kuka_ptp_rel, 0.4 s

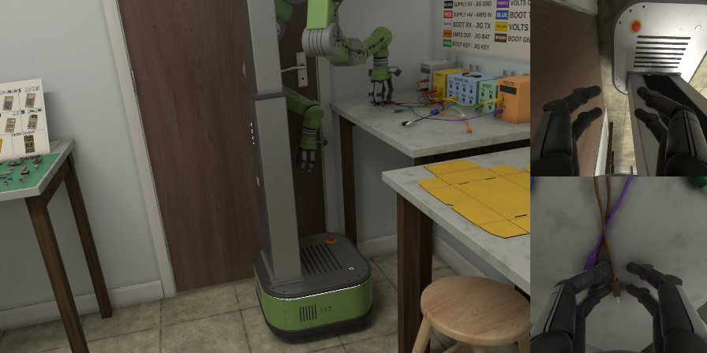R joints -44 -14 72 41 138 121 -33, 386 100 865, 0 0 -100, -81 -58 0, 22, tips 19 -19 147, 18 19 146, -18 19 146, -18 -19 146. L joints -9 -38 -5 97 159 81 -105, 56 192 600, -25 0 -97, 0 -100 0, 50, tips 18 33 146, 18 -33 146, -18 -33 146, -18 33 146. Torso joints 747. Base. Camera -407 -1714 1305, 14 93 -35, 98 -19 -10

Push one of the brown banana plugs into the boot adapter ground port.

R: PTP_REL {A1 0.43, A2 1.17, A3 -1.06, A4 -0.59, A5 0.42, A6 -0.73, A7 -0.01}
R: GRIP(9.3)
R: SET_thumb({thumb_x -0.2, thumb_y 7.9, thumb_z 0.0})
R: SET_index({index_x 0.0, index_y -5.3, index_z -0.1})
R: SET_middle({middle_x 0.0, middle_y -5.3, middle_z -0.1})
R: SET_ring({ring_x 0.0, ring_y 5.8, ring_z -0.4})
L: PTP_REL {A1 0.11, A2 0.01, A3 0.01, A4 0.00, A5 -0.04, A6 0.03, A7 -0.11}
L: GRIP(50.4)
